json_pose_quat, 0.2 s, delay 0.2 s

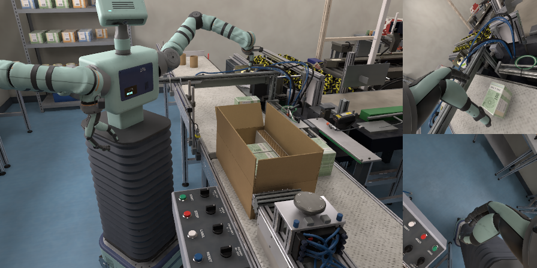R 338 -345 335, 37 53 -76, -44 -63 -65, 24, tips 12 21 104, 18 58 105, 3 58 105. L 252 698 346, 1 8 -100, 38 -92 -6, 81, tips 13 11 103, 18 -89 104, 3 -90 105. Base. Camera 1048 -819 780, -54 71 -46, 80 60 0
{"right": {"position": [0.338, -0.345, 0.335], "rotation": [0.328, -0.896, 0.282, -0.103], "gripper": 0.024, "thumb": [0.012, 0.021, 0.104], "index": [0.018, 0.058, 0.105], "middle": [0.003, 0.058, 0.105]}, "left": {"position": [0.252, 0.698, 0.346], "rotation": [0.036, -0.980, -0.193, -0.013], "gripper": 0.081, "thumb": [0.013, 0.011, 0.103], "index": [0.018, -0.089, 0.104], "middle": [0.003, -0.090, 0.105]}, "base": [0.000, 0.000, 0.000]}

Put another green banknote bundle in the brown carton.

{"right": {"thumb": [0.013, 0.021, 0.104], "middle": [0.004, 0.058, 0.105]}, "left": {"position": [0.222, 0.749, 0.347], "rotation": [0.030, -0.942, -0.336, 0.004], "thumb": [0.013, 0.011, 0.104], "index": [0.018, -0.090, 0.104], "middle": [0.004, -0.091, 0.105]}}
